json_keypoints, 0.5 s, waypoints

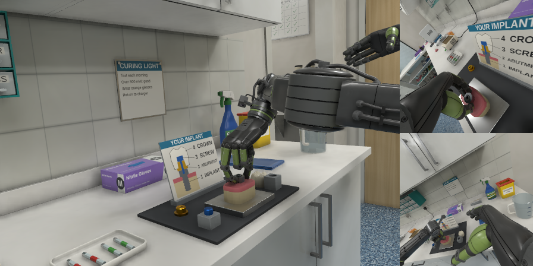R 480 -146 357, 9 89 -45, 99 -11 -2, 96, tips 15 -12 123, 21 106 124, 4 106 125, -13 107 122, -28 104 102. L 598 245 78, 0 0 -100, -15 -99 0, 22, tips 15 -28 124, 24 -65 126, 6 -65 125, -10 -40 65, -21 -39 60. Camera 77 753 292, 79 -60 -14, -61 -79 -7
{"right": {"points": [469.4, -252.3, 411.1, 422.0, -139.4, 358.5, 537.3, -151.7, 356.1], "thumb": [14.9, -12.0, 123.1], "index": [21.1, 105.6, 124.2], "middle": [3.9, 106.3, 125.3], "ring": [-12.6, 106.7, 121.6], "little": [-28.1, 104.3, 102.2]}, "left": {"points": [598.2, 245.8, 198.2, 594.5, 224.7, 78.2, 601.0, 266.3, 78.1], "thumb": [15.0, -28.1, 124.3], "index": [24.1, -65.1, 126.0], "middle": [5.8, -65.2, 125.3], "ring": [-10.3, -39.9, 65.5], "little": [-21.5, -39.3, 59.7]}}

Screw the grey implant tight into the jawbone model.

{"right": {"points": [468.5, -251.8, 411.3, 421.2, -138.9, 358.6, 536.6, -151.2, 356.4]}, "left": {"points": [597.5, 246.7, 197.7, 593.5, 235.3, 77.7, 599.9, 258.2, 77.7], "thumb": [15.7, -39.2, 121.4], "index": [23.1, -58.6, 124.0], "middle": [5.8, -60.7, 123.3], "ring": [-10.3, -39.9, 62.5], "little": [-20.4, -39.3, 56.7]}}
